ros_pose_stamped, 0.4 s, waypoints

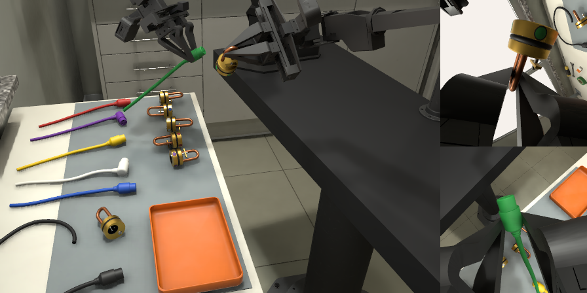R 403 -107 229, -40 50 -77, 63 76 16, 21. L 371 28 286, 99 -1 -10, -6 76 -65, 6. Camera 641 692 566, -29 -78 -56, -94 35 1
right_pose: {position: {x: 0.4034, y: -0.1072, z: 0.2289}, orientation: {x: -0.295, y: -0.894, z: -0.184, w: 0.283}}
right_gripper: {position: 0.0208}
left_pose: {position: {x: 0.3709, y: 0.0280, z: 0.2862}, orientation: {x: -0.253, y: 0.697, z: -0.237, w: 0.627}}
left_gripper: {position: 0.0057}

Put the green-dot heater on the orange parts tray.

right_pose: {position: {x: 0.3900, y: -0.0485, z: 0.2436}, orientation: {x: -0.477, y: -0.787, z: -0.271, w: 0.282}}
right_gripper: {position: 0.0161}
left_pose: {position: {x: 0.3436, y: 0.0322, z: 0.3328}, orientation: {x: -0.327, y: 0.553, z: -0.183, w: 0.745}}
left_gripper: {position: 0.0009}
